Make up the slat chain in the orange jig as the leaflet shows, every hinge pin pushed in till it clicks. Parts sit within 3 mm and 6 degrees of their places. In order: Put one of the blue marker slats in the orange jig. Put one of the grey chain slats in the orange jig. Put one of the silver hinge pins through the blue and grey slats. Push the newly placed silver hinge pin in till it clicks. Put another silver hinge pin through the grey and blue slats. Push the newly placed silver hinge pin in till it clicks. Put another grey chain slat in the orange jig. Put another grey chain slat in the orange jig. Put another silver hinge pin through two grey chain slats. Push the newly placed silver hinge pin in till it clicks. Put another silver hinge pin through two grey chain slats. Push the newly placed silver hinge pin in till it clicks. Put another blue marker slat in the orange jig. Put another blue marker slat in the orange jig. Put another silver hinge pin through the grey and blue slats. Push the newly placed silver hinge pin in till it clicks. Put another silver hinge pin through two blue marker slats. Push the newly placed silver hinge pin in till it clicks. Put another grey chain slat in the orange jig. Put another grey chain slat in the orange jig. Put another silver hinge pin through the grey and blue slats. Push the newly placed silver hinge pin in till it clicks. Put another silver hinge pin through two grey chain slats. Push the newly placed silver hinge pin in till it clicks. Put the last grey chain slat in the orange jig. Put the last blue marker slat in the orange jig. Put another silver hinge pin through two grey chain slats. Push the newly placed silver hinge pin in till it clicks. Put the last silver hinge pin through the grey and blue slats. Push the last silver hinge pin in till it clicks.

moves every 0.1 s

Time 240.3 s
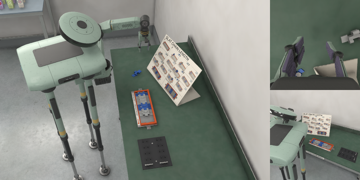C546 R516847690499600498599501516056e428804687

R562500530502481499500e562501505
R562502526502481500500e563501500
R556503517502483500500
R549507507501484499500
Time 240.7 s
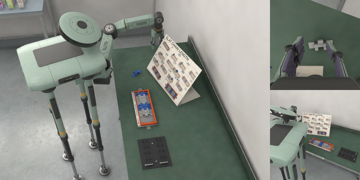C546 R543848701499600499589501545056e454805687

R529511495501488499500
R510515487501492499500
R501511488
hold
